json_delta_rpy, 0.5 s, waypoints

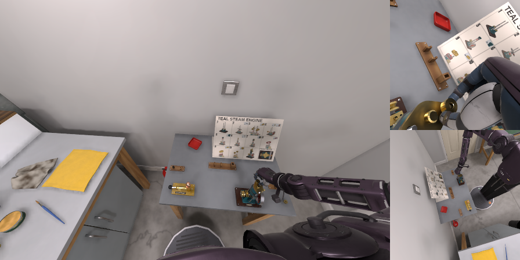R 305 -356 193, 1 0 -100, 96 27 1, 6, tips 12 27 104, 13 52 105, 6 37 53, -8 35 48, -18 34 43. Base. Camera 128 -18 827, 65 -11 -75, -17 -99 0

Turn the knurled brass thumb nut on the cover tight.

{"arm": {"position": {"x": 0.3, "y": 2.0, "z": 0.0}, "rotation": {"roll": -0.2, "pitch": 0.0, "yaw": 26.9}, "grip": 0.14, "thumb": {"thumb_x": -0.2, "thumb_y": -3.6, "thumb_z": 0.1}, "index": {"index_x": -0.6, "index_y": 3.8, "index_z": 0.2}, "middle": {"middle_x": 0.0, "middle_y": 0.1, "middle_z": 0.0}, "ring": {"ring_x": -0.1, "ring_y": 0.1, "ring_z": -0.3}, "little": {"little_x": 0.3, "little_y": 0.0, "little_z": 0.0}}, "base": {"forward": -0.4, "left": -0.1, "turn_left": 0.0}}
